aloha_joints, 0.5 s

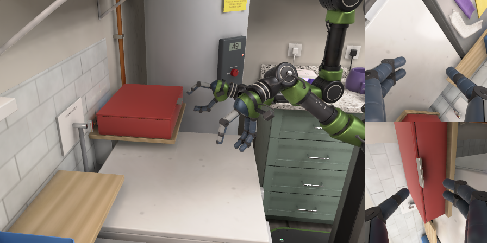R joints -21 -10 105 -120 -22 -64, 611 -101 150, 91 2 -41, -41 -1 -91, 57, tips 0 -38 145, 12 37 147, -12 36 147. L joints -1 -13 139 -41 -69 -145, 463 324 194, 36 31 -88, 68 56 47, 69, tips 0 43 145, 12 -42 147, -12 -43 147. Torso joints 670. Base. Camera 495 1132 628, 12 -90 -42, -99 -14 1
[-0.020, -0.225, 2.421, -0.711, -1.213, -2.539, 0.55, 0.000, 0.043, 0.145, 0.012, -0.042, 0.147, -0.012, -0.043, 0.147, -0.370, -0.169, 1.828, -2.090, -0.390, -1.121, 0.45, 0.000, -0.038, 0.145, 0.012, 0.037, 0.147, -0.012, 0.036, 0.147, 0.670, 0.000, 0.000, 0.000]

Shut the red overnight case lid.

[-0.020, -0.225, 2.421, -0.711, -1.213, -2.539, 0.55, 0.000, 0.043, 0.145, 0.012, -0.043, 0.147, -0.012, -0.043, 0.147, -0.405, -0.229, 1.998, -1.557, -0.378, -1.662, 0.66, 0.000, -0.050, 0.145, 0.012, 0.049, 0.147, -0.012, 0.049, 0.147, 0.670, 0.000, 0.000, 0.000]
